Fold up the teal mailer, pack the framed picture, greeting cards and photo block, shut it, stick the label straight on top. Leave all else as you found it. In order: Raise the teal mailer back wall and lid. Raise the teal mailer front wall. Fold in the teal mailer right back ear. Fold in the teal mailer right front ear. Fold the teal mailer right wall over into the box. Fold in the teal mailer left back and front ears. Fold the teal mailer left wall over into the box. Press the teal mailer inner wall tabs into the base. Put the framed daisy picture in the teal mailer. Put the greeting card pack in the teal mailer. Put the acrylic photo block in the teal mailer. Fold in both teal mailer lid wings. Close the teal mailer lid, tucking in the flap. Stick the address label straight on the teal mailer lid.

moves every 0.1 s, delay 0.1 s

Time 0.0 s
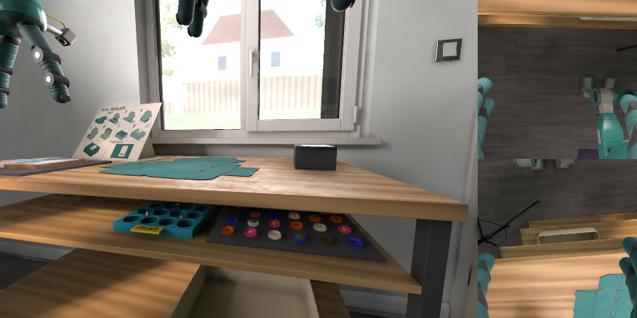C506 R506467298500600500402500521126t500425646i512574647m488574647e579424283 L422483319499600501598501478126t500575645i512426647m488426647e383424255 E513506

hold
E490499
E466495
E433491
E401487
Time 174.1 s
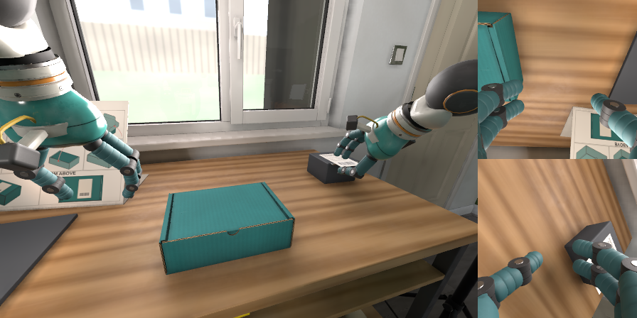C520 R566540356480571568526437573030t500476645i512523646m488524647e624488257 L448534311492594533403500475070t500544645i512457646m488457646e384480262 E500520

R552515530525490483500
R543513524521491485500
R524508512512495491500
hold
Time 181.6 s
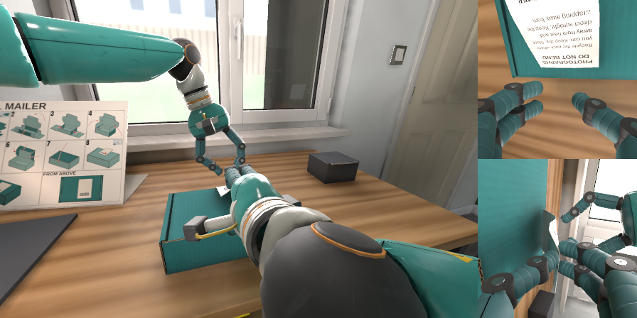C520 R501541320478527594480405523000t500494645i512509646m488507647e587534254 L494541351533594509406534490029t500524645i512477646m488478647e431488285 E500520

R501512497482500496500
R501511497483500495500
R500507498489500497500
R500502499
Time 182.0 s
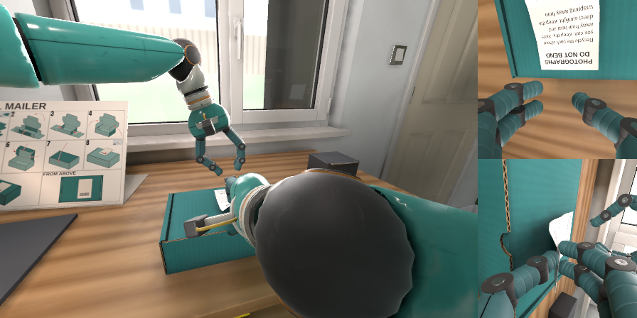C520 R501546319481550585474414544000t500494645i512509646m488507647e586533257 L494541351533594509406534490029t500524645i512477646m488478647e431488285 E500520

hold
hold
R500500500 L502502494499505506500
L504504488499511513500
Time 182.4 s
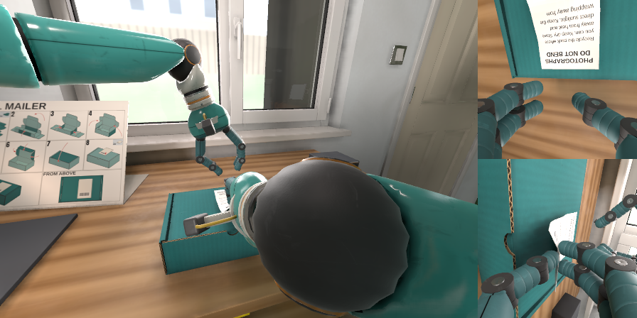C520 R501547319481551584474415546000t500494645i512509646m488507647e585532257 L494541351532594508406533491029t500524645i512477646m488478647e431488285 E500520

L506505485499513516500
L506506484498513516500
L506505484498513516500
L505506486499511515500
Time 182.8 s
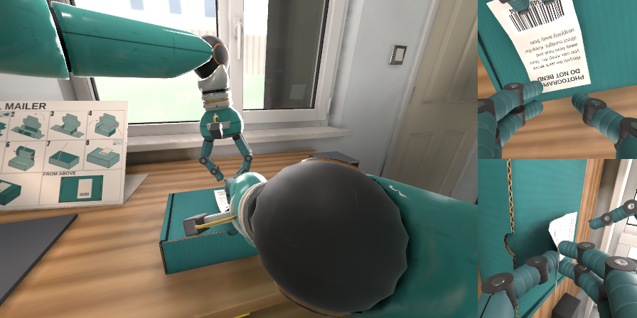C520 R501547319481551584474415546000t500494645i512509646m488507647e585532257 L496544344511599501401511509029t500524645i512477646m488478647e439486287 E500520

L503511490499506509500
L502516495
L500518498
L500516500500500500500
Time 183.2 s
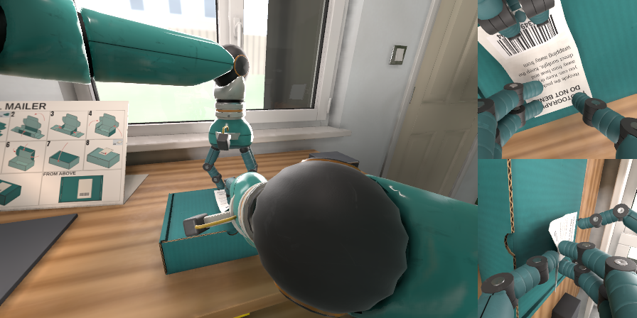C520 R501547319481551584474415546000t500494645i512509646m488507647e585532257 L497549340500600500401500516029t500524645i512477646m488478647e445486287 E500520

L499511500
Ri500496499 L499510500m500499500
Rt500504498 Li500498502
Rt500505498 Li500497502m500498500
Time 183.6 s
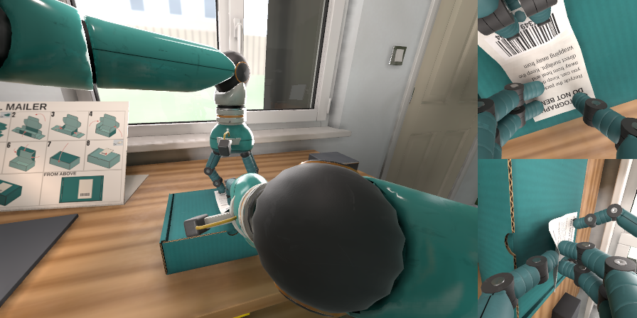C520 R501547319481551584474415546000t500493646i512508646m488507647e585532258 L498551341501600500401501517029t500524645i512479645m488478646e446487287 E500520

hold
hold
R499496501t500504499i500497499m500498500 Li500496502m500498501
R499495502t500501500i500499500m500499500e500496506
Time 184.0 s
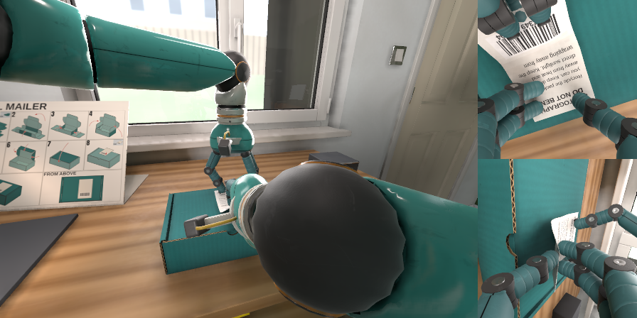C520 R501547319481551584474415546000t500493646i512508646m488507647e585533257 L497551341500600500401500517029t500524645i512479646m488478646e446487287 E500520

R498494502t500499500i500501500m500501500e499495506
R498494502499500500500t500498500i500502500m500502500 Lt500501501i500495503
R499495503493500498500t500497499i500504500m500504500
R499498503487500497500t500497499i500505500m500505500 Lm500497501
